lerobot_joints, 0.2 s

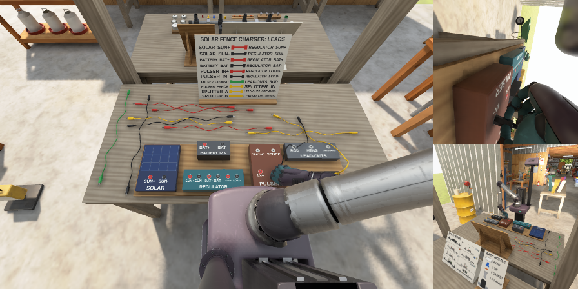R joints 79 53 10 128 -139 -57 -60, 271 -99 927, 77 28 -57, -34 94 -1, 2, tips 15 34 107, 19 56 106, 7 45 63, -10 43 56, -22 42 51. Torso joints 777. Base. Head 0 62. Camera 4 152 1643, 47 0 -88, 0 -100 0
{"j1.pos": 79.4, "j2.pos": 52.5, "j3.pos": 10.2, "j4.pos": 127.8, "j5.pos": -139.2, "j6.pos": -57.2, "j7.pos": -60.4, "grip.pos": 2, "thumb_x.pos": 15.3, "thumb_y.pos": 33.8, "thumb_z.pos": 107.2, "index_x.pos": 18.9, "index_y.pos": 56.2, "index_z.pos": 105.7, "middle_x.pos": 6.8, "middle_y.pos": 44.9, "middle_z.pos": 62.8, "ring_x.pos": -10.5, "ring_y.pos": 43.1, "ring_z.pos": 55.7, "little_x.pos": -22.3, "little_y.pos": 42.2, "little_z.pos": 51.0, "t1.pos": 776.6, "forward.pos": 0.0, "left.pos": 0.0, "turn_left.pos": 0.0, "pan.pos": 0.0, "tilt.pos": 61.9}

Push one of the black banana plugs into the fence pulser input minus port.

{"j1.pos": 79.6, "j2.pos": 53.5, "j3.pos": 10.7, "j4.pos": 127.3, "j5.pos": -139.3, "j6.pos": -56.2, "j7.pos": -60.3, "grip.pos": 0, "thumb_x.pos": 21.7, "thumb_y.pos": 56.9, "thumb_z.pos": 92.4, "index_x.pos": 23.8, "index_y.pos": 36.2, "index_z.pos": 88.7, "middle_x.pos": 6.8, "middle_y.pos": 44.9, "middle_z.pos": 62.7, "ring_x.pos": -10.7, "ring_y.pos": 43.3, "ring_z.pos": 55.3, "little_x.pos": -21.9, "little_y.pos": 42.3, "little_z.pos": 51.2, "t1.pos": 775.5, "forward.pos": 0.1, "left.pos": 0.1, "turn_left.pos": 0.0, "pan.pos": 0.0, "tilt.pos": 61.9}
